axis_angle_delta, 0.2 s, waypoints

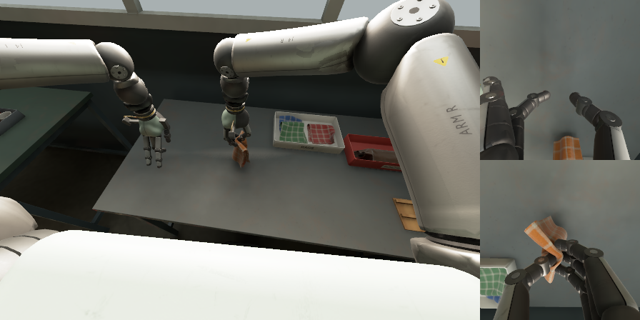R 540 59 966, 0 0 -100, -4 100 0, 2, tips 0 -14 143, 23 1 145, 0 6 147, -23 -4 145. L 501 335 954, 1 0 -100, 100 -4 1, 30, tips 0 25 145, 23 -95 136, 0 -23 147, -23 -102 129. Base. Head 5 56. Camera 126 9 1443, 55 5 -83, 9 -100 0

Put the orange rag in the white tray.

right position: 0.0 0.0 1.8; rotation: -0.73 0.58 0.36 0.1; gripper: 0.0; thumb: 0.0 0.5 -0.2; index: 0.0 -0.2 -0.1; middle: 0.0 -0.6 -0.2; ring: 0.0 -0.1 -0.1
left position: 0.0 0.0 0.0; gripper: 3.0; thumb: 0.0 0.0 0.0; index: 0.0 -0.4 -0.4; middle: 0.0 0.0 0.0; ring: 0.0 0.0 0.0
base: 0.0 0.0 0.0
